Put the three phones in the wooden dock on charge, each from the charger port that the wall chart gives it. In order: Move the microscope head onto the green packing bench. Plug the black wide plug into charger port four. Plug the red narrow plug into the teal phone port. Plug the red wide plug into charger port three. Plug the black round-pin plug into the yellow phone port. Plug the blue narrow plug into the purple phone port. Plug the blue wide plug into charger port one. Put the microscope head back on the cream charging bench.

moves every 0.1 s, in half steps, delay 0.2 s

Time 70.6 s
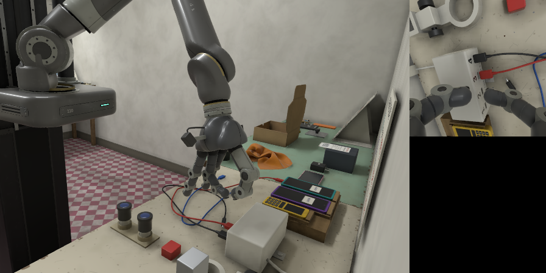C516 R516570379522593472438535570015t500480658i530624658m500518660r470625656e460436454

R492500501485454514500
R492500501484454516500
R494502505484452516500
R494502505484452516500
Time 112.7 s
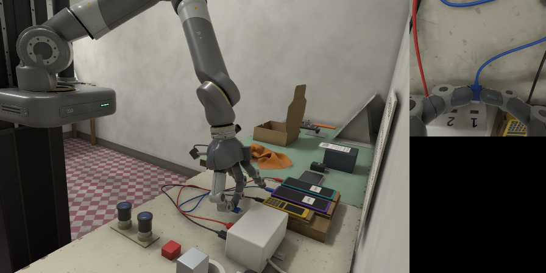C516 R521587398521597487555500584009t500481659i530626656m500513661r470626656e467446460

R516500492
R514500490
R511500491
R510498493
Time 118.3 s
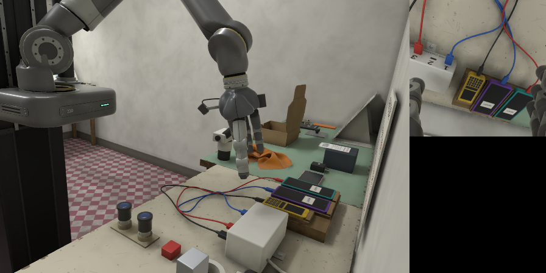C516 R528558410524597494524500597152t500409676i530591678m500590678r470590678e452431465

R494476554500490500500t500510500i500489500m500489500r500489500
R493472569500478500500t500508500i500489500m500489500r500489500
R495468577500470503500t500506500i500489500m500489500r500489500
R495470577500468503500t500506500i500489500m500489500r500489500
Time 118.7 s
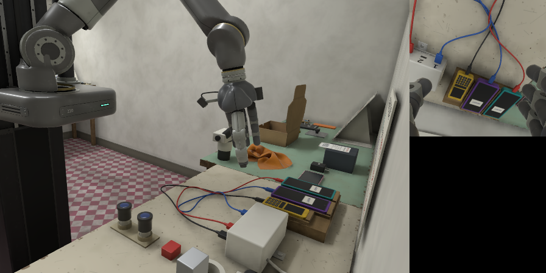C516 R527554420524597496518500598131t500421677i530576678m500575679r470575678e447429469

R495474573500466500500t500506500i500489500m500489500r500489500
R493478569502466501500t500507499i500496500m500496500r500496500
R493480566500466503500t500508499i500496500m500496500r500496500
R495484565499466502500t500509499i500497500m500497500r500497500
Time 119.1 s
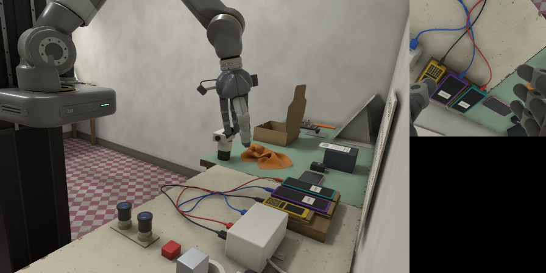C516 R526547437524597502492500600110t500428677i530562678m500562678r470562678e438423471

R494488567502466501500t500500501i500498500m500498500r500498500
R495488565502466501500t500509501i500493500m500493500r500492500
R497490564500466500500t500504500i500499500m500499500r500499500
R495494565499464502500t500506500i500498500m500498500r500498500
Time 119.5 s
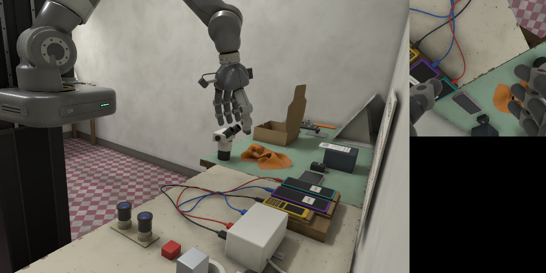C516 R525544452522597508466500594102t500434676i530560678m500560678r470559678e433421472

R494496564500464503500t500514499i500494500m500494500r500495500
R494496567502466501500t500500499i500501500m500502500r500502500
R495498570500466500500
R492502573500466500500
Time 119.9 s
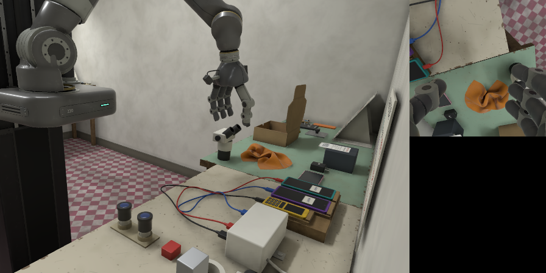C516 R524543467518598513442500581087t500444676i530555678m500554678r470554678e431420473

R495502577502466501500
R495502580502468501500
R494504581500470500500
R492504580499474502500
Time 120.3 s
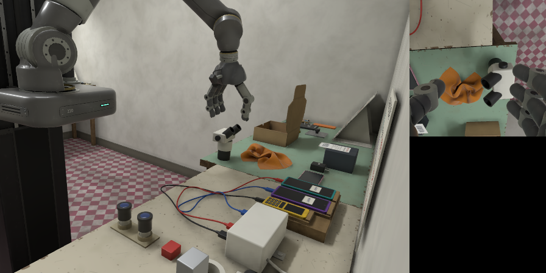C516 R523543484514598517422500563095t500440676i530558678m500559678r470558678e431421475

R494502571500486500500
R496502558
R495500545500498500500
R497500535
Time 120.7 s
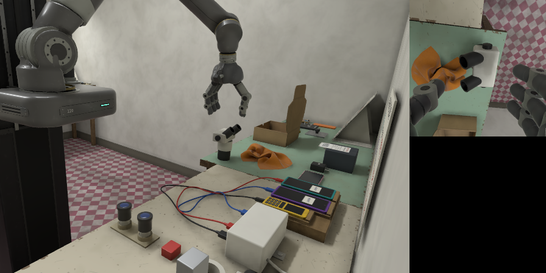C516 R522544501511598518414500550095t500440676i530558678m500559678r470558678e431424480

R499502519
R498500506
hold
hold
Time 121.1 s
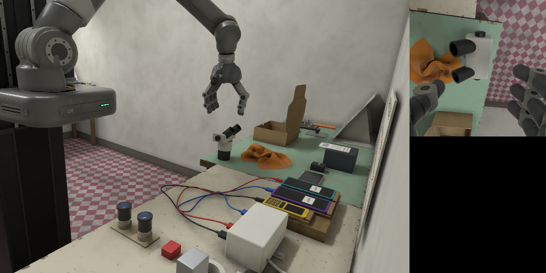C516 R521544507510598518413500550095t500440676i530558678m500559678r470558678e430425483

R502516497t500503501i500497500m500497500r500496500
R505536496503500500500i500499500m500499500r500499500
R505552496t500511500i500495500m500495500r500495500
R506562495t500501500i500499500m500500499r500499500
